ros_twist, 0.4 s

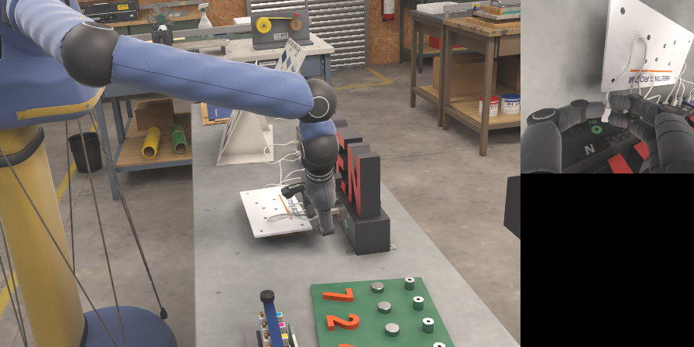R 733 -662 61, 7 50 -86, -8 86 50, 4, tips 0 -15 158, 15 12 158, -15 12 160. Base. Camera 497 -1861 673, 8 93 -37, 99 -12 -8

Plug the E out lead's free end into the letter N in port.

twist: {linear: {x: 0.033, y: -0.001, z: -0.018}, angular: {x: -0.02, y: -0.04, z: 0.05}}
gripper: {position: 0.000}
thumb: {thumb_x: 0.000, thumb_y: 0.000, thumb_z: 0.000}
index: {index_x: 0.000, index_y: 0.000, index_z: 0.000}
middle: {middle_x: 0.000, middle_y: 0.000, middle_z: 0.000}
cmd_vel: {linear: {x: 0.000, y: 0.000}, angular: {z: 0.000}}
